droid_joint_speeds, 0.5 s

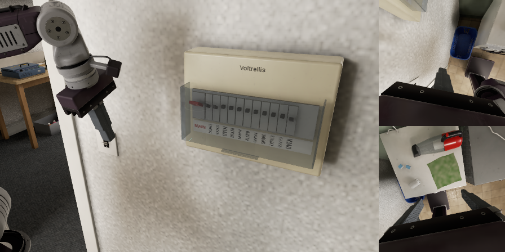R joints 0 31 64 0 85 0, 490 -188 1277, 0 0 -100, 0 -100 0, 110. L joints 48 -12 92 -11 87 -50, 208 426 1413, 1 30 -95, -2 -95 -30, 0. Torso joints 833. Camera 658 -21 1705, -43 81 -41, 89 46 -1

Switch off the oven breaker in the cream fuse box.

[0.00, 0.00, 0.00, 0.00, 0.00, 0.00, 0.00, -1.07, 0.02, 0.54, -0.96, -0.46, 1.36, 1.00, 0.000]
